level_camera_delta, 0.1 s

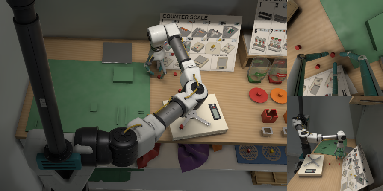R 138 1353 1134, 11 99 5, -52 1 85, 41, tips 0 -33 199, 22 12 201, -19 11 199. Base. Camera 2161, 4 81 59, 100 -5 0

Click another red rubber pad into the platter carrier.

R502491497496484504498t500500500i497499499m500500500 B500500500
